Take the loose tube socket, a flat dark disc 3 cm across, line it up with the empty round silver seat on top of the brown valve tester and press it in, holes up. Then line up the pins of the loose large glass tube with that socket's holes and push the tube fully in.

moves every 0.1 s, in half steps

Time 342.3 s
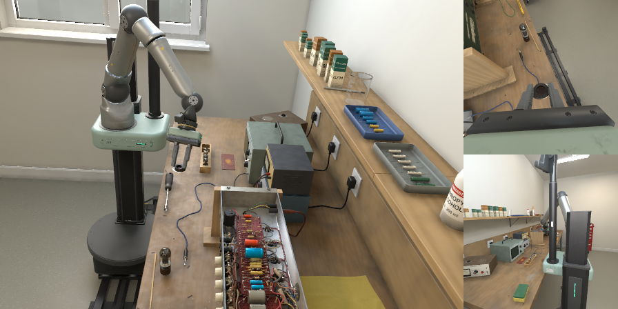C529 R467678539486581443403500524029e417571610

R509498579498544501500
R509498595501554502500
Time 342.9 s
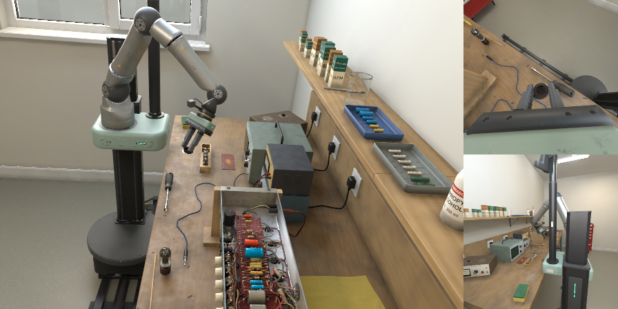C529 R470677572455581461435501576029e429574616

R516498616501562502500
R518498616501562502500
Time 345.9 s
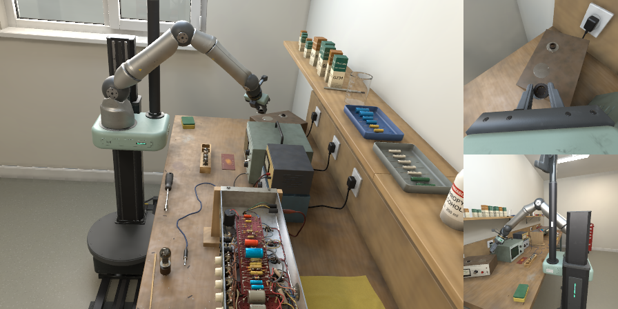C529 R550683694535576554584500445029e456588647

R510508514
R522516531
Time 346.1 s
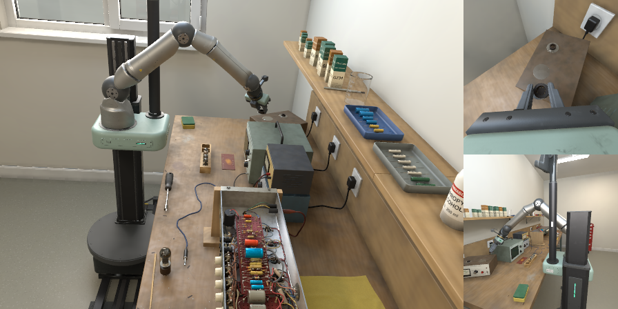C529 R552684696535576554584500445029e457589648

R533524547
R539528553
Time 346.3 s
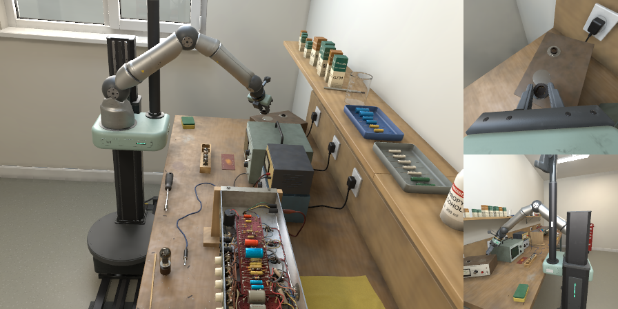C529 R556687702535576554584501446029e460593651

R535534548
R525534536
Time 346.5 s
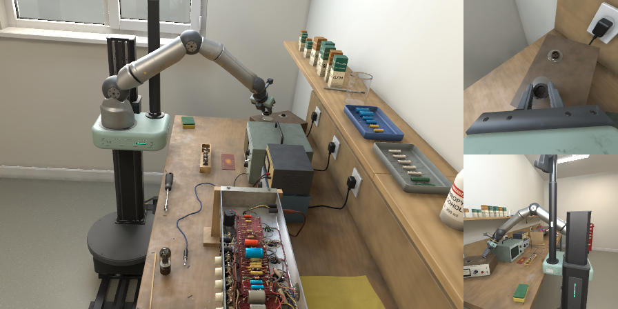C529 R560691707535576554584500446029e463598655

R517530522
R510526512
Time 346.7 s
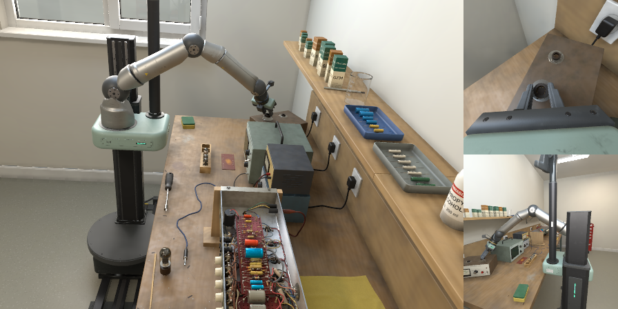C529 R561694709535576554584500445029e466602656

R503516503
R500504500
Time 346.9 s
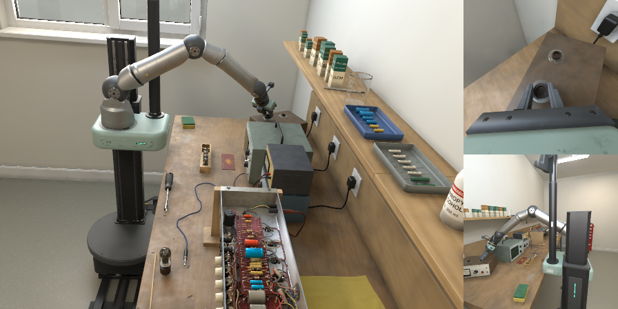C529 R561696709535576554584500445029e466603657

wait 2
R501502502
R501506504
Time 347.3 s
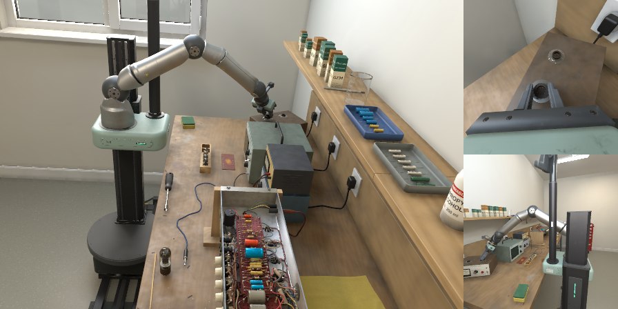C529 R561696709535576554584500445029e467603657

R503508503
R501506502
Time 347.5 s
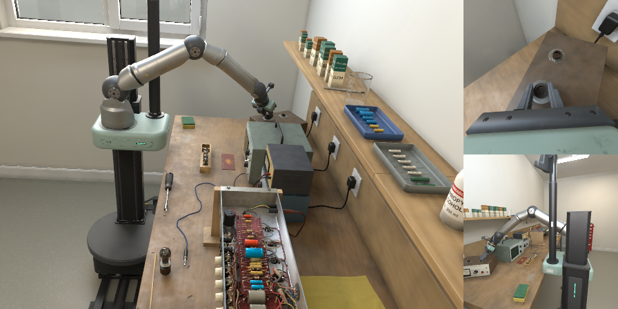C529 R562697710535576554584500445029e467604657

R500510500
R500516500
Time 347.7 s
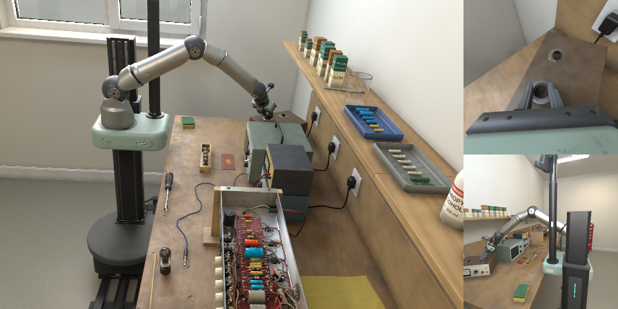C529 R562697710536576555584500445029e467604657

R500524500498500501500
R500530500
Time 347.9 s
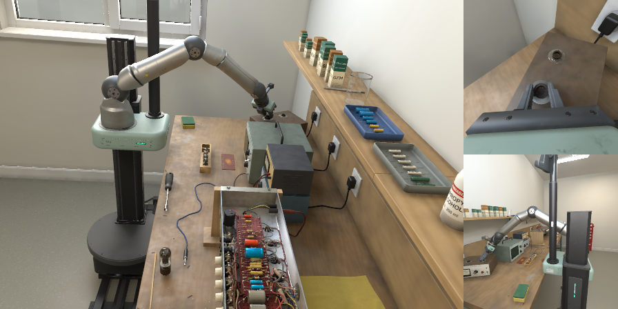C529 R562697710536575555584500445029e467604656

R500532500
hold
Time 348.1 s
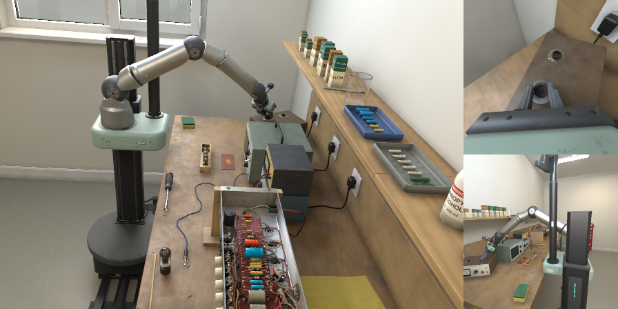C529 R562697709537575555583500445029e467604656

hold
hold
R501524502
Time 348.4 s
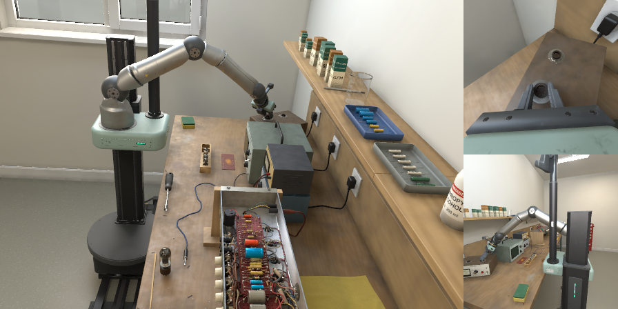C529 R562697709537575555583500445029e467604656

R501514502
R501506502
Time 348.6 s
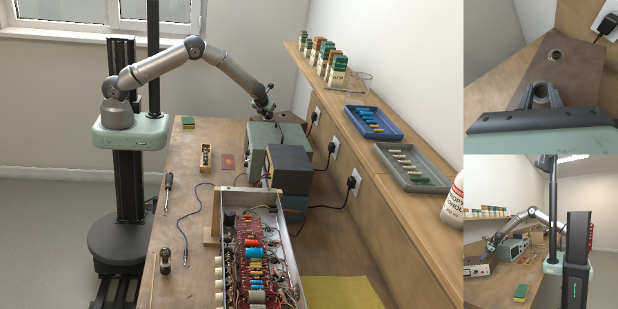C529 R562697709536575555583500445029e467604656

R501500502
R501498502
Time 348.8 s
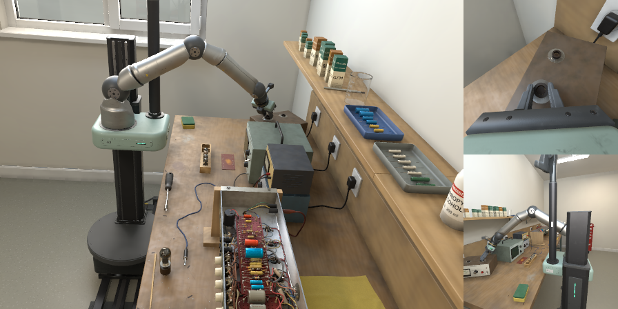C529 R562697709536576554583500445029e467604657

hold
hold
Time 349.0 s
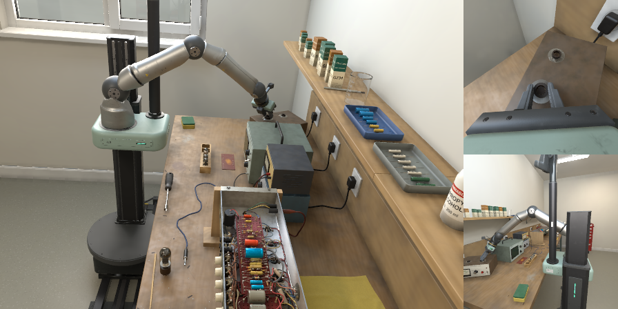C529 R562697709536576554583499445029e467604657

R501500502501498502511
R501502502501498502531
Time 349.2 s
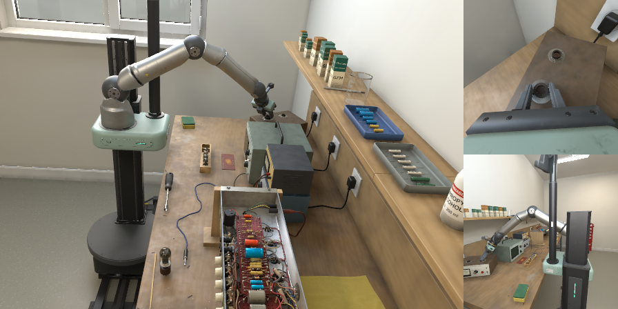C529 R562697709536576554583500445034e467604657

R501502502
R500498500500500500504
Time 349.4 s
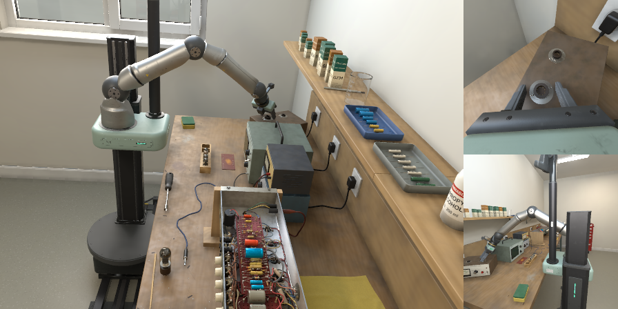C529 R562697710535576554584500445064e467604657

R497484497
R496472493500500500505
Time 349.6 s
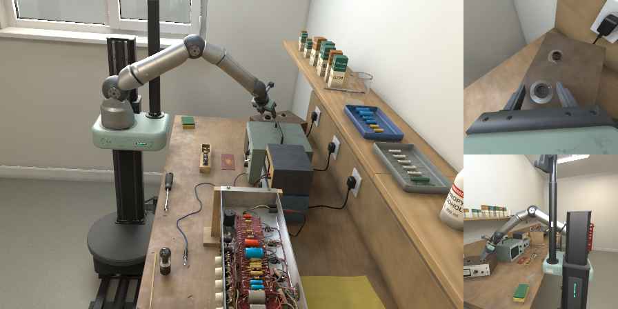C529 R561695709536576554584500445069e466603657

R492460488
R492456488500500500503
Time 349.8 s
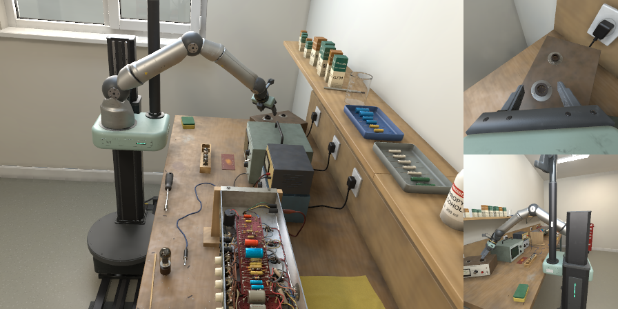C529 R560690708536576554583500445072e464600657

R495464489
R498474492
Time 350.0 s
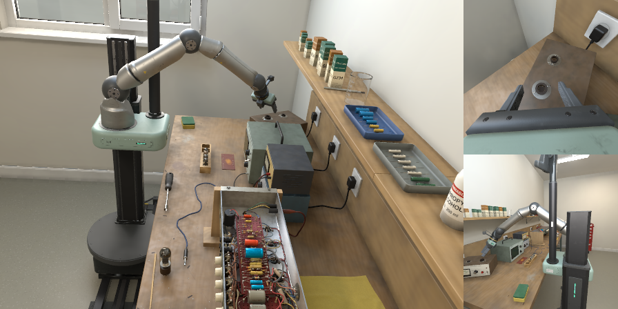C529 R560686707536576554583500445072e463598656

R499486496
hold
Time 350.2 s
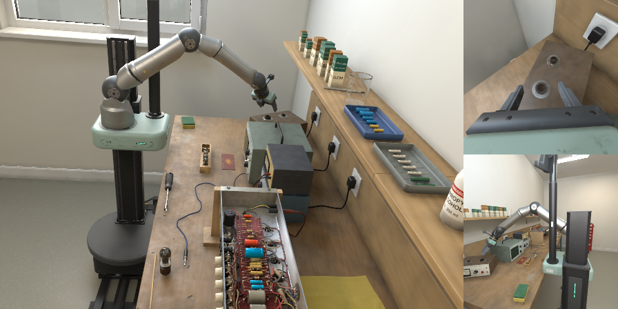C529 R560685706536576554583500445072e462596656

hold
hold
hold
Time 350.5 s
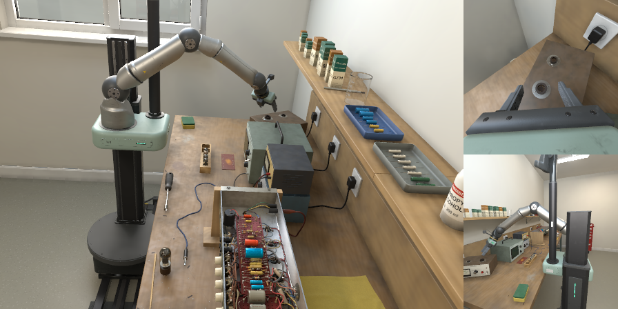C529 R560685706536576554584500445072e462596656

R480496489500488500500
R457490473500474500500
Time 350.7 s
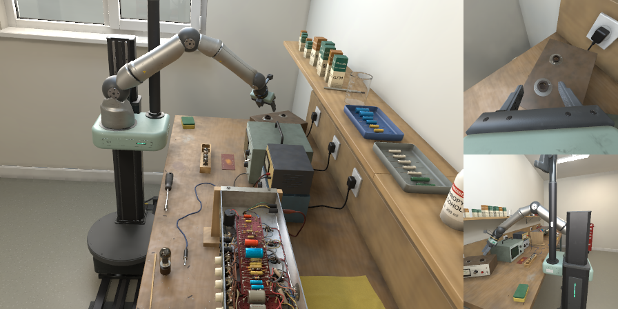C529 R557684705532576556587500451072e462596654

R433484455498462501500
R416480448499450502500
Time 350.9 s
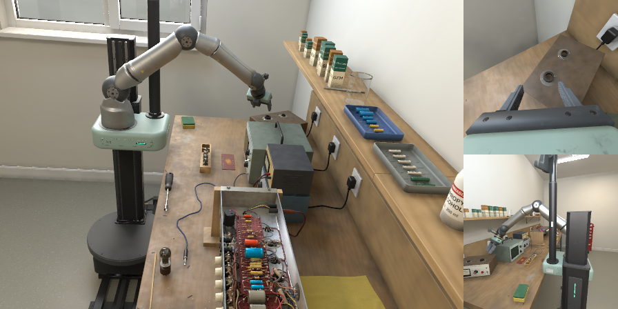C529 R548683699523577560594499465072e459593649

R406478442499446502500
R405478439498444501500
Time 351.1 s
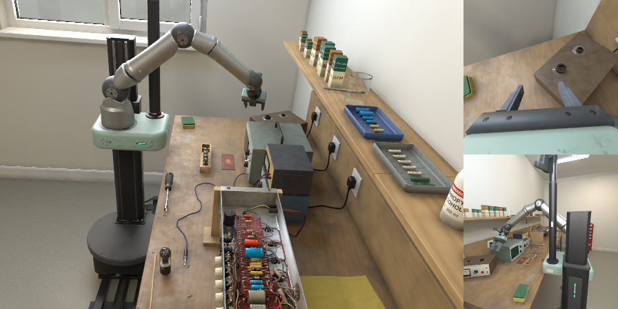C529 R538680693510577563599499485072e457589643

R405478439498442501500
R405480434499442502500
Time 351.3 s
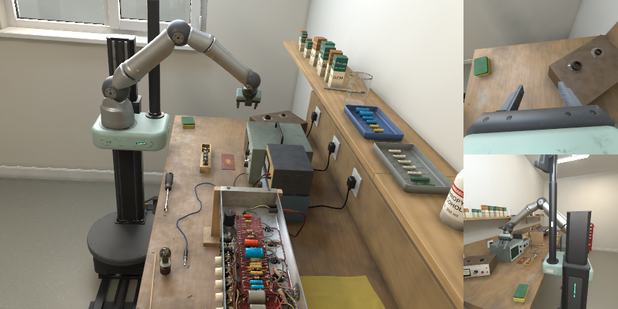C529 R528678686496578563600499507072e453586639

R406480430499442502500e478482475
R408480427500440500500e479484479
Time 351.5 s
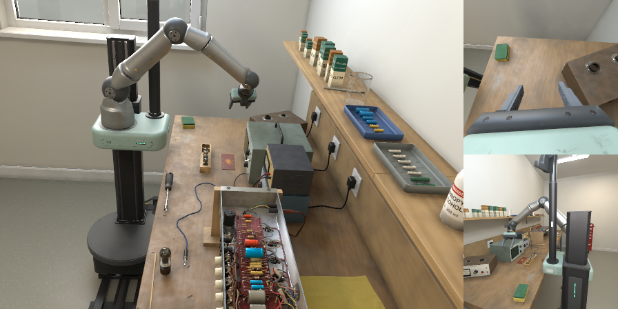C529 R517675678482578560596499529072e451584636

R412484422500438500500
R416486414499438502500
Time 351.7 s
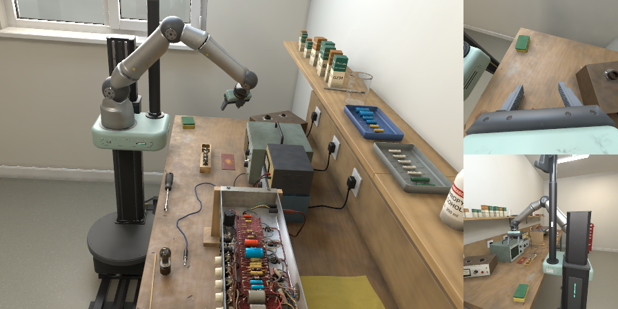C529 R508674669469578554586499550072e448582633

R421488411499436502500
R427490407498436501500
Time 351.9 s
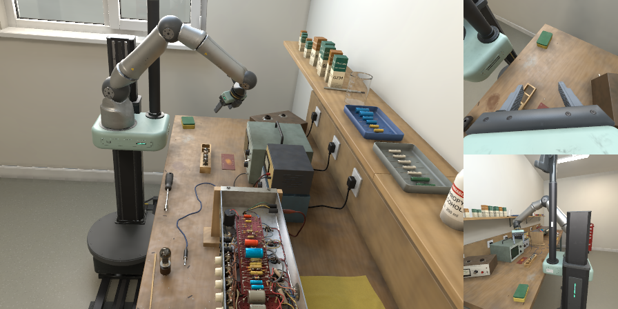C529 R499672659457578545572499570072e446582631

R432492403498436501500
R437494400499436502500
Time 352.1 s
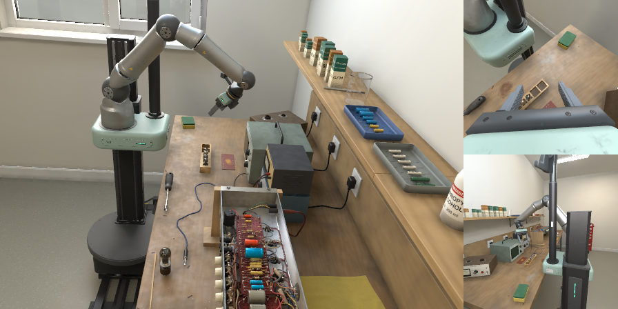C529 R492671648448578534553499585072e445580629

R445496398499436502500
R450498396498436501500
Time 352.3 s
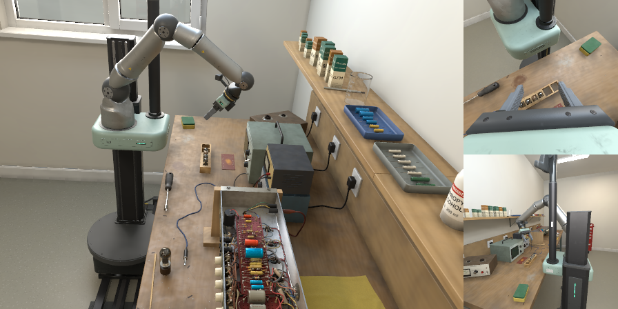C529 R487671639442578524537499593072e443580627

R456500392498434501500
R461502389498434501500
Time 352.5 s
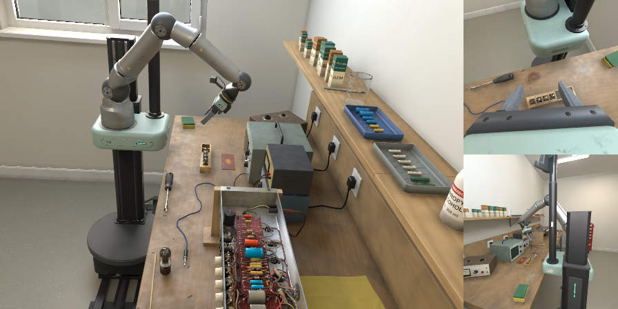C529 R482671627439578509513499599072e441579625

R467506389499436502500
R473506387498436501500
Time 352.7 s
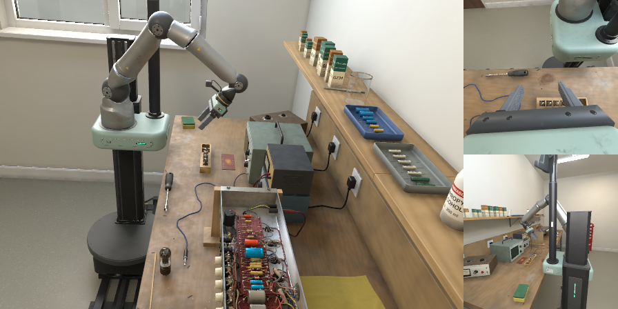C529 R478672612438578490483499599072e439577624

R479508385498436501500
R480508385498436501500
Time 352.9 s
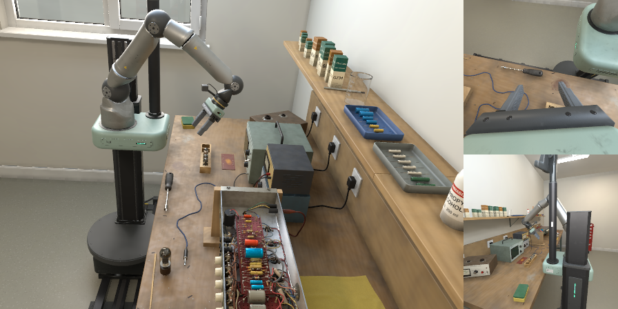C529 R475673599442578475460499592072e436576622

R482510384498436501500
R482510384498436501500
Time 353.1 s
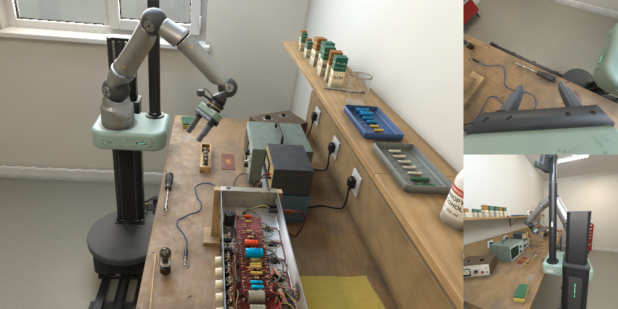C529 R473674587450578462439499579072e432574621

R485510386498436501500
R487508387498434501500
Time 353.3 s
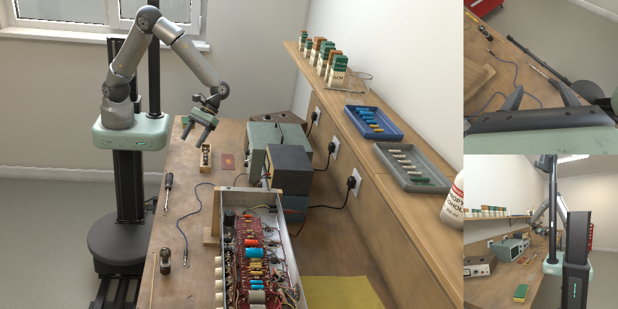C529 R472675574460577451422499562072e428573619

R488508389498434499500
R488508391498438499500
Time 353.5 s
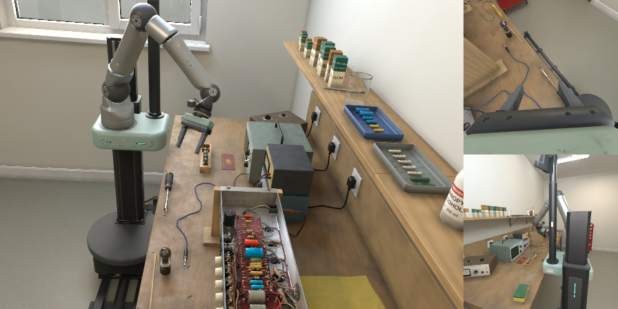C529 R470676562473577442409499541072e424571618

R491508398498442499500
R491508413498448501500
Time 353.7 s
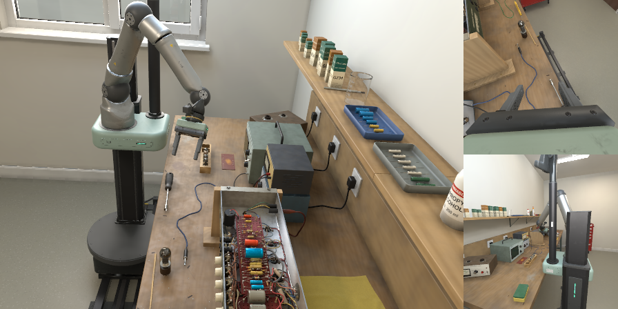C529 R469677551486577438402499521072e419570616

R493506435500460500500
R497504455499472498500
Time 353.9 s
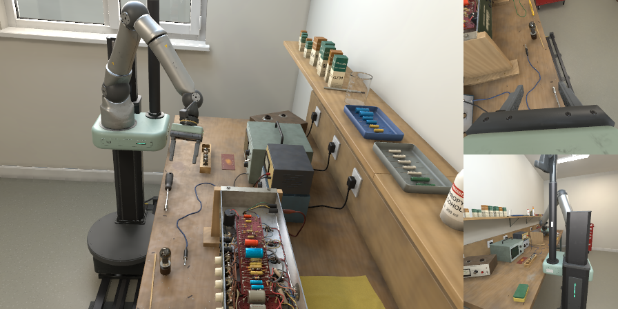C529 R469678544494577436400499508072e417569615

R498500478499484498500
R498500494
